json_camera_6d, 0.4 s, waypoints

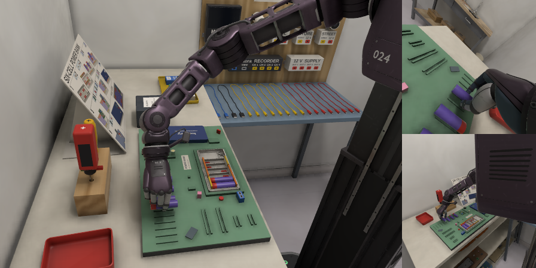R -90 168 729, -7 83 55, 20 55 -81, 5, tips 12 27 104, 13 53 105, 6 37 56, -8 34 51, -17 33 46. Base. Camera 603, 7 -83 -55
{"arm": {"position": [-0.090, 0.168, 0.729], "rotation": [0.977, -0.053, 0.205, 0.200, 0.555, -0.808], "gripper": 0.005, "thumb": [0.012, 0.027, 0.104], "index": [0.013, 0.053, 0.105], "middle": [0.006, 0.037, 0.056], "ring": [-0.008, 0.034, 0.051], "little": [-0.017, 0.033, 0.046]}, "base": [0.000, 0.000, 0.000]}

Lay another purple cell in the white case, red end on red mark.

{"arm": {"position": [-0.057, 0.132, 0.758], "rotation": [0.978, -0.055, 0.203, 0.199, 0.554, -0.808], "gripper": 0.000, "thumb": [0.013, 0.040, 0.100], "index": [0.015, 0.040, 0.101], "middle": [0.006, 0.038, 0.053], "ring": [-0.008, 0.034, 0.048], "little": [-0.018, 0.034, 0.044]}, "base": [0.000, 0.000, 0.000]}
